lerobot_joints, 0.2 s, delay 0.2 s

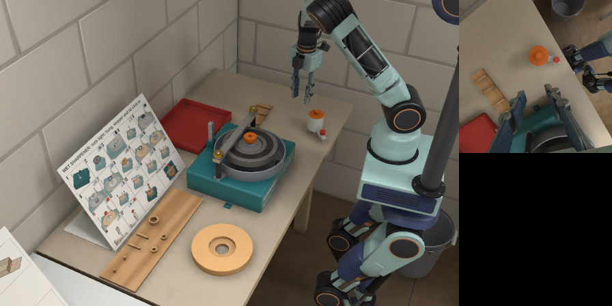R joints -18 39 -69 118 45 54 39, 361 -250 969, 0 -1 -100, -90 43 -1, 42. Torso joints 381. Base. Camera 90 1328 2032, 25 -72 -64, -95 -33 1
{"j1.pos": -17.6, "j2.pos": 38.6, "j3.pos": -68.8, "j4.pos": 118.4, "j5.pos": 45.0, "j6.pos": 54.4, "j7.pos": 39.5, "grip.pos": 30, "t1.pos": 380.8, "forward.pos": 0.0, "left.pos": 0.0, "turn_left.pos": 0.0}

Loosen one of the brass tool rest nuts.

{"j1.pos": -30.6, "j2.pos": 48.8, "j3.pos": -80.7, "j4.pos": 113.0, "j5.pos": 53.0, "j6.pos": 67.6, "j7.pos": 95.9, "grip.pos": 30, "t1.pos": 380.5, "forward.pos": 0.0, "left.pos": 0.0, "turn_left.pos": 0.0}
